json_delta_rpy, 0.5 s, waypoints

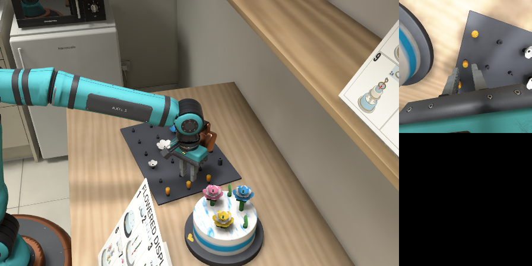R 722 16 73, 0 0 -100, -76 65 0, 28. Camera 671 -948 982, 7 79 -61, 100 -8 1

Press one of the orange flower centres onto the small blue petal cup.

{"arm": {"position": {"x": 0.0, "y": -0.5, "z": -6.0}, "rotation": {"roll": 0.2, "pitch": -0.2, "yaw": 0.0}}}
